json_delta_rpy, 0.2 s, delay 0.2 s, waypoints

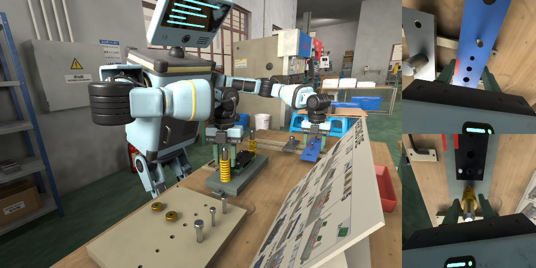R 429 -148 96, 0 0 -100, 94 34 0, 43. L 587 333 27, 0 0 -100, 100 9 0, 58. Base. Camera 784 -653 377, -64 71 -28, 75 66 -6

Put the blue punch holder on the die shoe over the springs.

{"right": {"position": {"x": 0.8, "y": -1.0, "z": 41.5}, "rotation": {"roll": 0.3, "pitch": -0.3, "yaw": -0.4}}, "left": {"position": {"x": -1.7, "y": -0.4, "z": 42.8}, "rotation": {"roll": 0.7, "pitch": 0.1, "yaw": 0.1}, "grip": 0.44}, "base": {"forward": 0.1, "left": 0.3, "turn_left": 0.0}}
